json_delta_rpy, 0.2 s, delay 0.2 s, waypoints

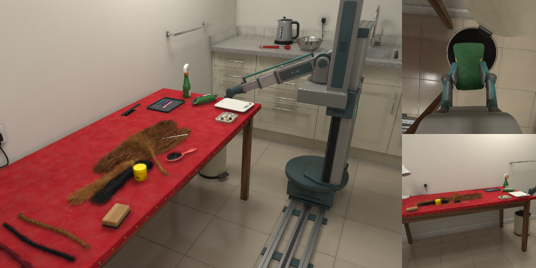R 782 28 537, 48 7 -88, 14 -99 0, 43. Base. Camera -279 2167 1539, 44 -78 -44, -87 -48 -2

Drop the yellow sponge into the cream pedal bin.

{"arm": {"position": {"x": 24.7, "y": -2.4, "z": -114.1}, "rotation": {"roll": 0.1, "pitch": -0.1, "yaw": -8.3}, "grip": 0.43}, "base": {"forward": 0.0, "left": -0.5, "turn_left": 0.0}}
